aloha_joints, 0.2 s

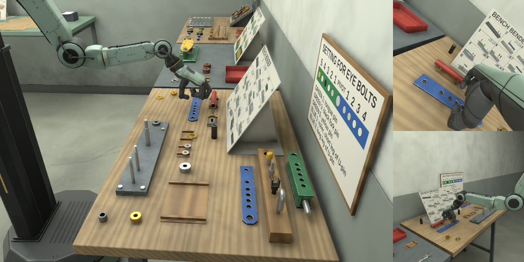R joints -8 17 79 -8 -61 14, 698 86 40, -1 0 -100, 100 -6 -1, 29, tips 22 23 129, 22 89 130, 8 52 89, -14 48 80. Torso joints 791. Base. Camera 741 -1181 626, -3 86 -50, 100 2 -1
[-0.146, 0.304, 1.380, -0.137, -1.057, 0.237, 0.25, 0.022, 0.023, 0.129, 0.022, 0.089, 0.130, 0.008, 0.052, 0.089, -0.014, 0.048, 0.080, 0.791, 0.000, 0.000, 0.000]

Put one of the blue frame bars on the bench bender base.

[-0.146, 0.304, 1.360, -0.140, -1.035, 0.241, 0.25, 0.022, 0.023, 0.129, 0.022, 0.089, 0.130, 0.008, 0.052, 0.089, -0.013, 0.048, 0.080, 0.791, 0.000, 0.000, 0.001]
